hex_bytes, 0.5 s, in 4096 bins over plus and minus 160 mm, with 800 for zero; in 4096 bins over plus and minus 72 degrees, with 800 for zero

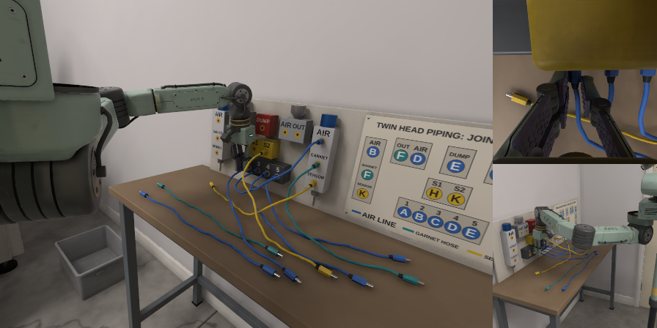R 9 251 792, 13 98 15, 76 0 -64, 13. Base. Camera 353, 2 29 96, 100 -8 0

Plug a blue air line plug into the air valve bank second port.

87A7F78277FF81C800FFF7FC800800
